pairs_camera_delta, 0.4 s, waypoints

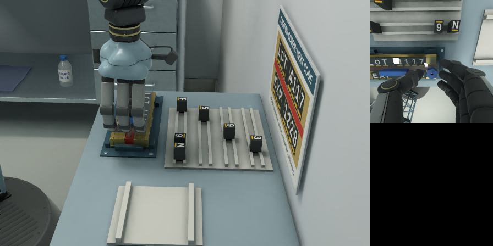R -119 -15 973, -2 86 52, -8 51 -86, 37, tips 0 -31 175, 30 28 178, 0 29 178, -30 28 178. Base. Camera 572, 2 -85 -52

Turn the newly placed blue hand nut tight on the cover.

position x=+0 y=+2 z=+1 rotation rx=-0.1 ry=+2.0 rz=+1.3 grip=-9 thumb thumb_x=+0 thumb_y=+3 thumb_z=+0 index index_x=+0 index_y=-4 index_z=+0 middle middle_x=+0 middle_y=-4 middle_z=+0 ring ring_x=+0 ring_y=-4 ring_z=+0 | base forward=+0 left=+0 turn_left=+0.0
